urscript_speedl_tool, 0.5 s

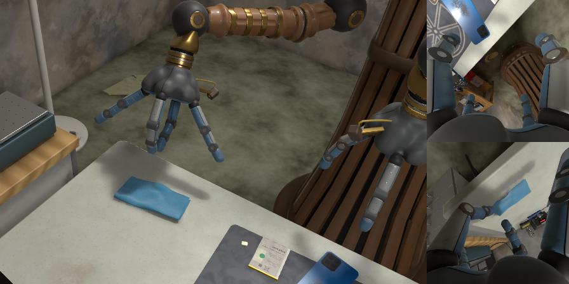R -53 651 738, -18 83 -53, -26 -56 -78, 30, tips 0 -25 179, 144 0 160, 0 25 179, -146 0 157. L 387 570 584, 0 100 0, -87 0 49, 195, tips 0 110 179, 110 0 179, 0 -110 179, -110 0 179. Camera 1479, 7 65 76, 99 -11 0

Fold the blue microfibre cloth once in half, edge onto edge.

speedl(in_tool([0.000, 0.027, -0.080, 0.27, 0.00, 0.00]), a=5) # right
rq_move(215) # right
set_thumb([0.000, 0.000, 0.000]) # right
set_index([0.000, 0.000, 0.000]) # right
set_middle([0.000, 0.000, 0.000]) # right
set_ring([0.000, 0.000, 0.000]) # right
speedl(in_tool([0.000, 0.000, 0.000, 0.00, 0.00, 0.00]), a=5) # left
rq_move(0) # left
set_thumb([0.000, 0.000, 0.000]) # left
set_index([0.000, 0.000, 0.000]) # left
set_middle([0.000, 0.000, 0.000]) # left
set_ring([0.000, 0.000, 0.000]) # left
